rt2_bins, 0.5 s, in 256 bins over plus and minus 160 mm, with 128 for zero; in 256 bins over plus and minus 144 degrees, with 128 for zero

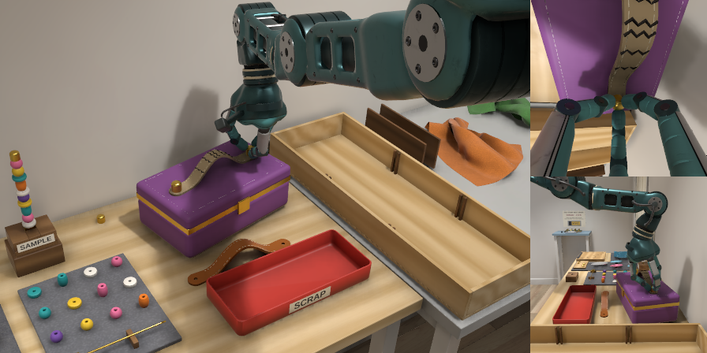R 567 -307 118, 27 -17 -95, 80 -51 31, 10, tips 0 -14 151, 11 7 151, -11 6 150. Base. Camera -95 508 754, 51 -66 -56, -78 -63 3

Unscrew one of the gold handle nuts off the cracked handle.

0 128 127 128 127 132 180 249 128 129 127 128 128 128 128 128 128 128 128 128
